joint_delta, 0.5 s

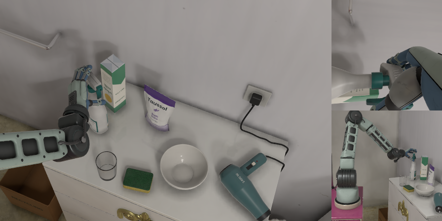R joints 90 -30 110 132 -10 -52 -16, 807 235 214, 89 -4 -46, 27 85 46, 81, tips 13 -11 103, 18 89 104, 3 88 105, -10 88 102, -23 86 87. Camera 343 -261 1132, 48 27 -84, 58 -81 7

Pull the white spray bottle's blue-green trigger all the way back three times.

R505499504494491503503483t499517501i500498501m500486500r500485500l500489504
